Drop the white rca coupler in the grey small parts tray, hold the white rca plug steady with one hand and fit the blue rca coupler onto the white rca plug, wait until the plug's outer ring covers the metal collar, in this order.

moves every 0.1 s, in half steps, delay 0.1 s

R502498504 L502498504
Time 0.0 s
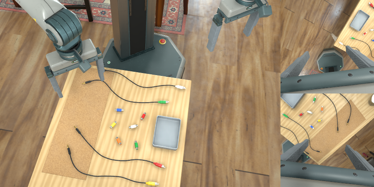C560 R457705375500600500411500455128e401618437 L574685406500600500411500455128e622632475

hold
R497496504
R494496501
R488494502499502498500
R483496502
R479494502499502498500e489502508 L499498503
R474494502497502499500e488502511
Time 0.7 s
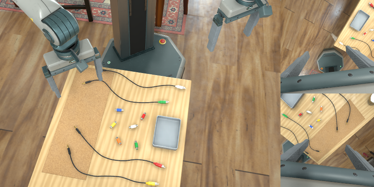C560 R455705375501600500410501456128e399618438 L574685406500600500411500455128e622632475

R471494502496504497500e482504514
R466496504498504496500e479508516
R462496505498504496500e475510518
R458498506498504496500e474514519
R458498506499504494500e470518520
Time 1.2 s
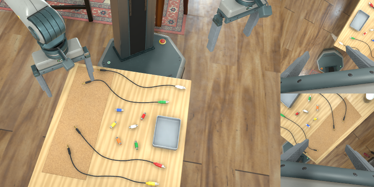C560 R448705375503600499409502458128e394620442 L574685406500600500411500455128e622632475

R456500507499504494500e468520521
R455504508499504494500e467522522
R453508509499504494500e467526522
R454512511499502494500e465530523
R456516512500502491500e463536524
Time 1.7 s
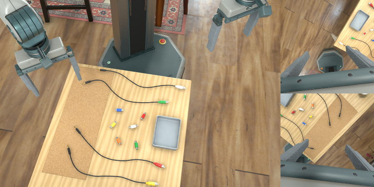C560 R438706376509600497408507461128e385625448 L574685406500600500411500455128e622632475

R460518514500502491500e466538521
R465524514501502488500e466544521
R469528514501500488500
R474532516501498488500
R481536515501496488500
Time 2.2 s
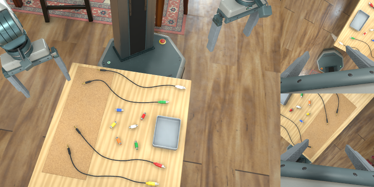C560 R429711378517598497409515462128e376634455 L574685406500600500411500455128e622632475

R488538516501494488500e473562510
R496542514502494487500e477568503
R505544513501492486500e481570499
R515546510501490486500e486572494
R525546509500488487500e487578493
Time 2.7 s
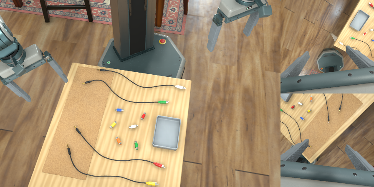C560 R427720381528596499413525458128e370648458 L574685406500600500411500455128e622632475

R533546507500486487500e495582482
R543544504500484487500e499582480
R552542504499482485500e506576472
R560540502499480485500e512572467
R566536501498478488500
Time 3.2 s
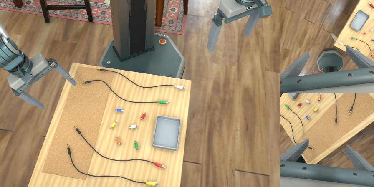C560 R434731381539592503421535449128e369663455 L574685406500600500411500455128e622632475

R572532498498476488500
R578528497496476488500e527562454
R582524497495474491500e534550448
R587522497494472492500e538542448
R588520496493470495500e544538443
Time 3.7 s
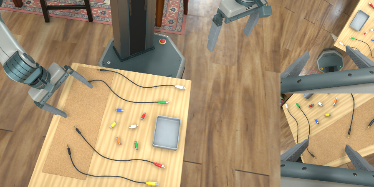C560 R450739381546588509436541435128e374677447 L574685406500600500411500455128e622631475

R590518495493468495500e549532440
R584516496492468498500e555524437
R581516495491466500500e556514439
R579514494490466503500e558508439
R574510495488466504500e559502441
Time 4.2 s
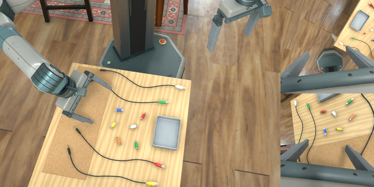C560 R470744379545588516456538419128e384683434 L574685406500600500411500455128e622632475

R570508495488466504500e560494443
R563506491488466507500e561484445
R560502489487468509500e564480446
R553496490485468510500e561476452
R548494488485470510500e561472454
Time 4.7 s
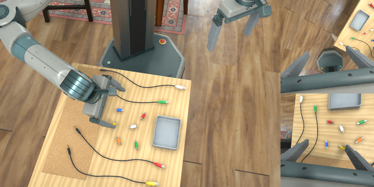C560 R485746377537591520478529407128e398681421 L574685406500600500411500455128e622632475

R541490487486472512500e559462457
R535488486486472512500e555464464
R530484484486474512500e555460466 Le495498496
R526482484486476512500e555458471
R520482482485478515500e551460473
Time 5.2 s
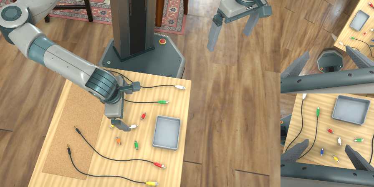C560 R494745373524596517498518402128e410673413 L574685406500600500411500455128e622631475

R516480480485478515500e549460476
R513478482487480514500e544458481
R510478481488482511500e540456486
R507476483488484511500e536460487
R505476484488486511500e535466488
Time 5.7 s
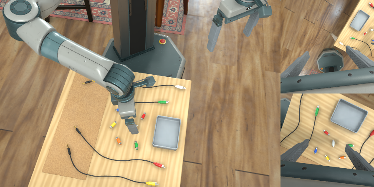C560 R498741369512599510514508401128e419663408 L574686406500600500411500455128e622631475

R501478486490488512500e533470489
R501480486491490509500e529474491
R500482487493490508500e526476493
R502484490493492508500e522480495
R501486493495494507500e520482496
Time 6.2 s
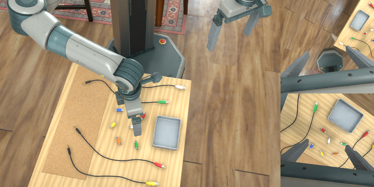C560 R499737365504600503523502403128e424656407 L574685406500600500411500455128e622631475

R500488496496496505500e516488496
R501490497e512490498
R500494500498498501500
hold
hold
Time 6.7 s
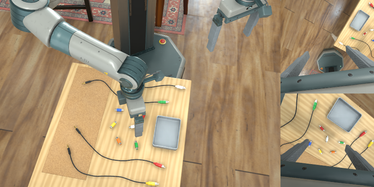C560 R499735363500600501526500403128e427652407 L574685406500600500411500455128e622631475

hold
hold
hold
R500494504
R501494506
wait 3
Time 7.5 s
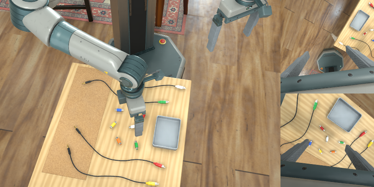C560 R498734363500600500526500404128e426652407 L574685406500600500411500455128e622631475

R501504502
R501512502500500500460
R501526502498500501460
R499536503498500501460
R500548504500498500460
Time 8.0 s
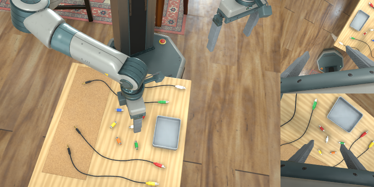C560 R499738363500600500526500404083e427653407 L574685406500600500411500455128e622631475

R499556503500498500460
R499554503500498500477
R499546503
R501530502e511512494
R500518504
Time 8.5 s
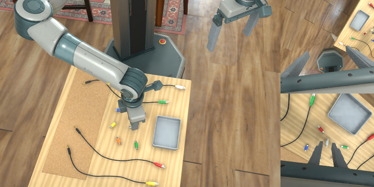C560 R498749363500600500527500404030e427659406 L574685406500600500411500455128e622631475

R502506504
hold
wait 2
R499502503498498501500
R499508503
R499518503500496500500
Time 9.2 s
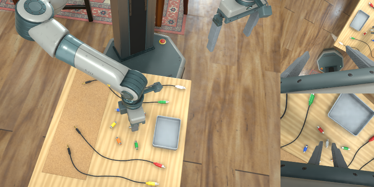C560 R498751363500600500528500404030e428660405 L574685406500600500411500455128e622631475

R499524503500496500500
R501524502
R501518502
R501508502
R499502503
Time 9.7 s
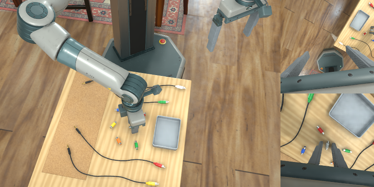C560 R498757363500600500530500405030e428662405 L574685406500600500411500455128e622631475

R499502503
hold
hold
R499502503500500500469
hold
hold
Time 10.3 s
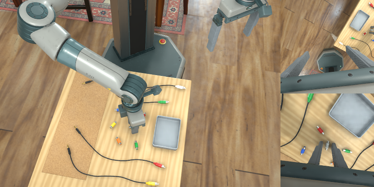C560 R498757363500600500530500405029e428662405 L574685406500600500411500455128e622631475

hold
R500498504
R500492504
R505476502500502500500
R515452499500508500500
R533434494500514500500e532472492
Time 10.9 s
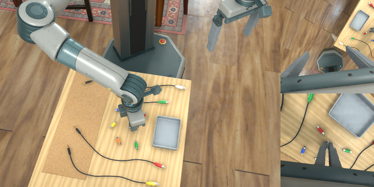C560 R498756363500600500530500404010e428662405 L574685406500600500411500455128e622631475

R555428489498520501500e552466488
R579438483499524503500e581470482
R600458474501528502500e604484479
R606484473500528500500e615498477
R600510476499526498500
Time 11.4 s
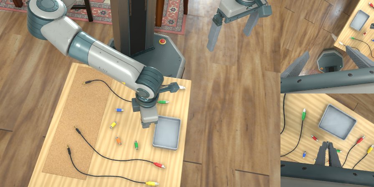C560 R511742359499600500514500401010e441655402 L574685406500600500411500455128e622631475

R578524481497522499500 L500498504
R554528487497518499500
R530522493
R513512500
hold
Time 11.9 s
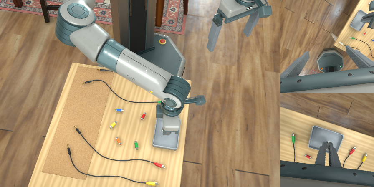C560 R528747355499600500498500400010e458659400 L574685406500600500411500455128e622631475

hold
hold
R502504504
R502514504
R502526504
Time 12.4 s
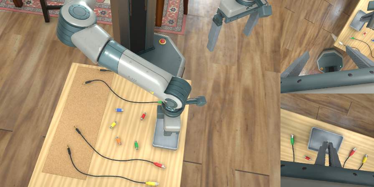C560 R528748355500600500498500400010e458659400 L574685406500600500411500455128e622631475

R500532504
R499528503
R501520502
R501510502
hold
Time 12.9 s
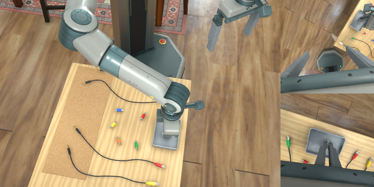C560 R528755355500600500498500400010e459663399 L574685406500600500411500455128e622631475

hold
R500498504500502500513
hold
hold
hold
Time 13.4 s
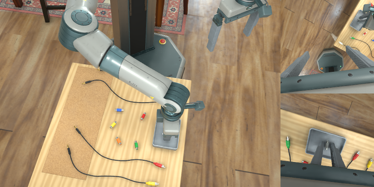C560 R528755355500600500497500400023e459664399 L574685406500600500411500455128e622631475

hold
hold
R501488502 L496506502497496499500
R499478503 L490518503495492498500
R492460506499500503500e499478503 L481538503491484496500
R481448515500500504503e491464505 L472556503487478493496
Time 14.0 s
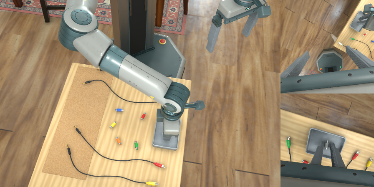C560 R528754355500600500497500400023e459663399 L573687406501600499412500453128e622631475

R459440529499500507500e470458507 L464572501485470490500
R437444543500500509500e448462509 L459582499482466487474
R415460557501500511500e428470513 L457588500481462485500
R398478563502500512505e418478516 L455590501481462485473
R388496571503500514500e411488520 L456592503483462484500
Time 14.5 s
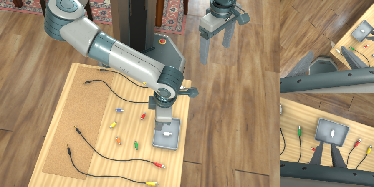C560 R518742361495600499497499400026e448654401 L565703405511599489425501434098e619634472

R389506573503500514500e412496522 L458590502483462482474
R393520568502500512500e421504522 L459590504485462481500
R406530561501500511500e433510520 L459590504485462481486
R426536548500500509500 L460590505487462480500
R449534536502500508500 L462590505487462480500
